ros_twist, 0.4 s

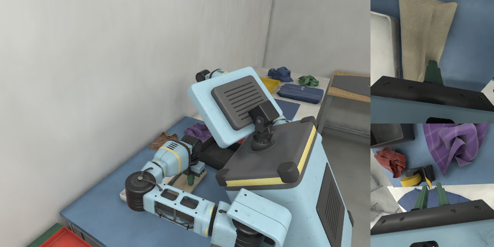R 564 -504 140, -33 0 -94, 94 1 -33, 22. L 405 0 31, 0 1 -100, -100 0 0, 0. Base. Camera -28 707 821, 47 -72 -50, -84 -54 -1

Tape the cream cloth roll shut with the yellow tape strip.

right_twist: {linear: {x: -0.009, y: 0.011, z: -0.014}, angular: {x: 0.00, y: 0.00, z: 0.00}}
right_gripper: {position: 0.022}
left_twist: {linear: {x: 0.022, y: 0.001, z: 0.041}, angular: {x: 0.00, y: 0.23, z: 0.00}}
left_gripper: {position: 0.000}
cmd_vel: {linear: {x: 0.000, y: 0.000}, angular: {z: 0.000}}
